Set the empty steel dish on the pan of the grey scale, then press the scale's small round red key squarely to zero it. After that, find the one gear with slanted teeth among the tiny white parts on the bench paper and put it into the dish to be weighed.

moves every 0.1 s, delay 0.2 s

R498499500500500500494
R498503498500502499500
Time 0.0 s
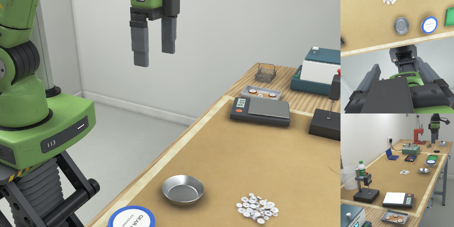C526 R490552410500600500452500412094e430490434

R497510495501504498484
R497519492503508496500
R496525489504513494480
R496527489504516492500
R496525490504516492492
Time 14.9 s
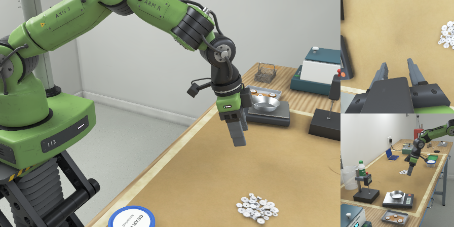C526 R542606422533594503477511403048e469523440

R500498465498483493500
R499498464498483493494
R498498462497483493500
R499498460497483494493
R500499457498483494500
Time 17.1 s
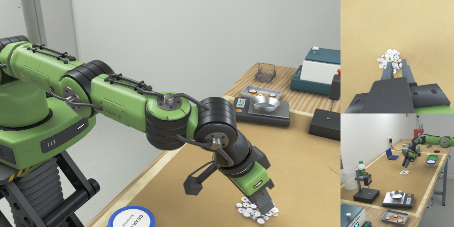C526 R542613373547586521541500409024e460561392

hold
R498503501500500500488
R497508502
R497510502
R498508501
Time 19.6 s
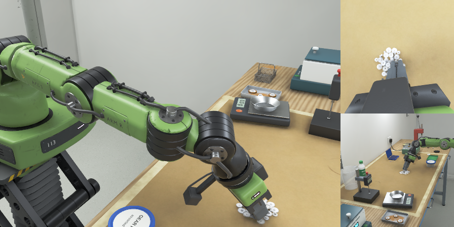C526 R542620374547586521541501409006e460564392

R497499500
hold
hold
hold
hold
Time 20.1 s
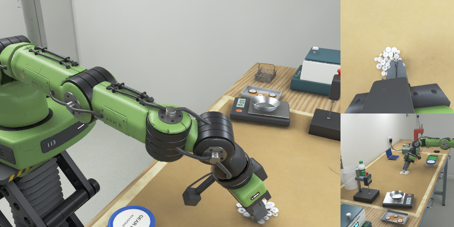C526 R542620373547586521541500409006e460564392

hold
Re500493500
Re500488500
R498494500
R498488500e499486499
R496478502e498478500
R495467504500500499500
R496462512
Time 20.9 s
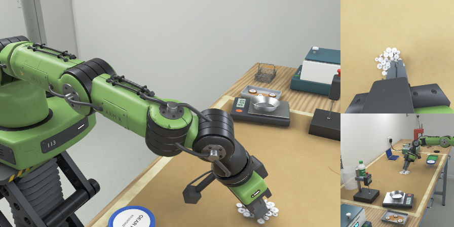C526 R542619373547586521541500409006e460559391

R499462524500500499500
R504470539500500499500
R508481549500501499500
R511492556501501499500
R512497558501502498500
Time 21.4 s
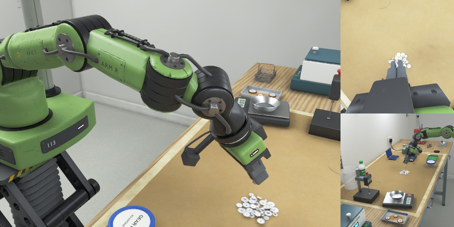C526 R542602382548585521540500408006e459538397

R513499557
R513498557500501498500
R513498557501501498500
R513498557501502498500
R513498557
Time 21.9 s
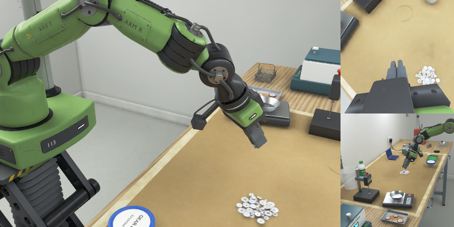C526 R549600411551583521538500408006e464524417

R513498557500501498500
R513498557501501498500
R513498557501501498500
R513498556501502498500
R513498557
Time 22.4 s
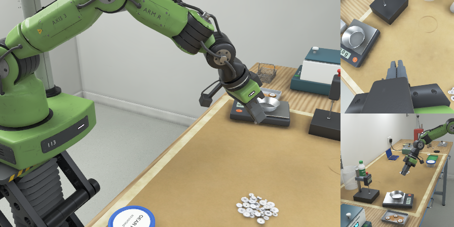C526 R556600440554582521536500407006e467522434

R513498556500501498500
R512498554500501498500
R510500548
R509501539
R508504527
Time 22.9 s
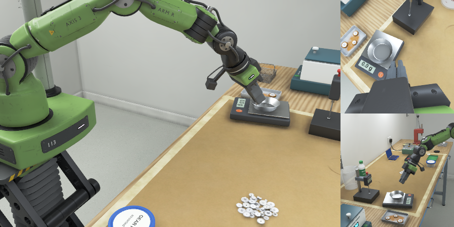C526 R563600469557580520534500406006e470526450

R507506517
R506508510
R505510508501500499500
R505511505
R504512503
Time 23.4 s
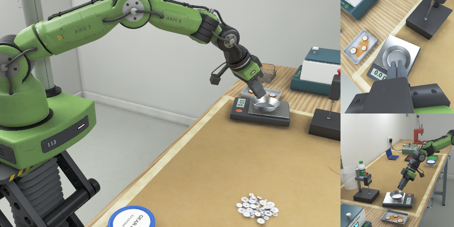C526 R568603483557580520533500406006e473535458

R504511501
R503510501
R502506501
hold
hold
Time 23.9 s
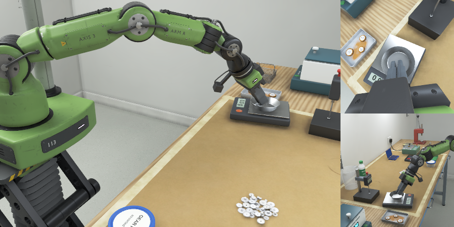C526 R571609485557579520533500406006e476543459

hold
hold
hold
hold
R499498498
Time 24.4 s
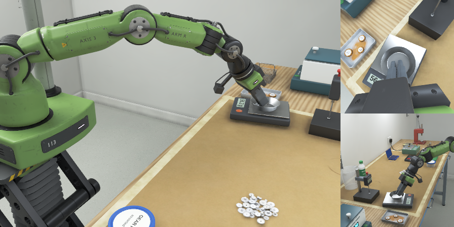C526 R571610485558579520533500406006e476545459

hold
hold
hold
R498499500500500500507
hold
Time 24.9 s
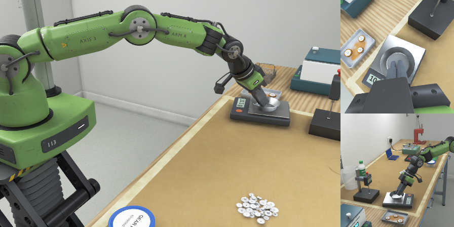C526 R571610484557579520533500406006e476545459

hold
hold
hold
hold
R497495499
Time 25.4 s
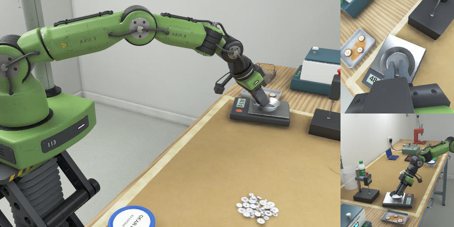C526 R571610485557579520533500406013e476545459

R493489498
R489479497500500500508
R482468496
R478461495500500500522
R476461495
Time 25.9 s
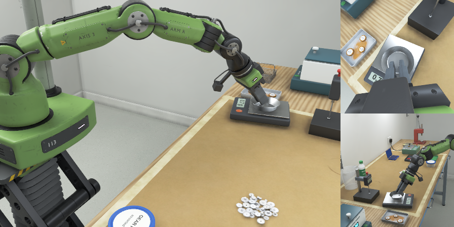C526 R570607484557579520533500406013e475540459

R479467496500500500513
R485476498
R490485499
hold
hold
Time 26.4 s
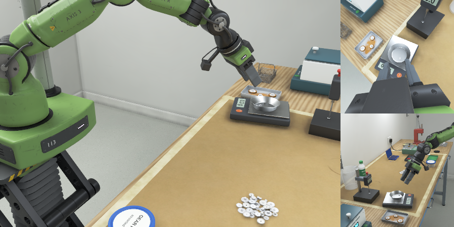C526 R560590482558579521533500406040e466521457

hold
hold
hold
hold
hold
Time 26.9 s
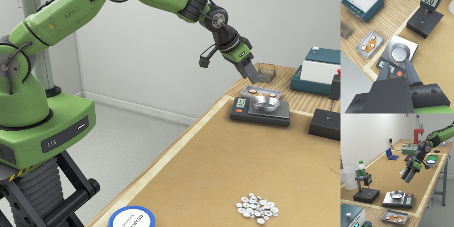C526 R559589482557579520533500406040e465519457

hold
hold
hold
hold
hold
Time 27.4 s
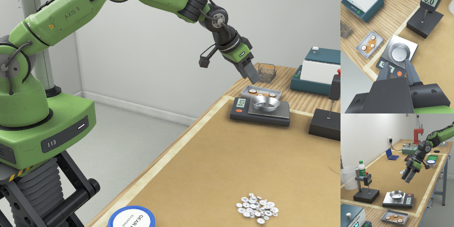C526 R559589482557579520533500406040e465519457

done
